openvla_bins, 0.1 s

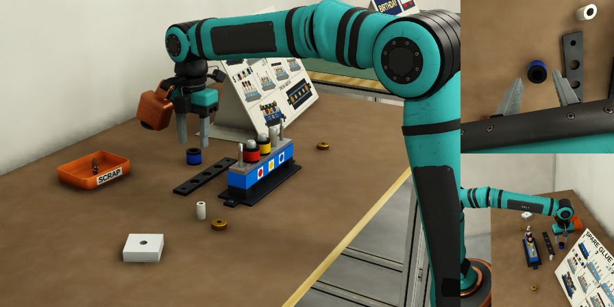R -83 -30 1415, 1 92 38, 85 19 -49, 48. Camera 573, -1 -92 -39

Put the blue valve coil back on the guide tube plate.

128 133 130 128 128 128 111
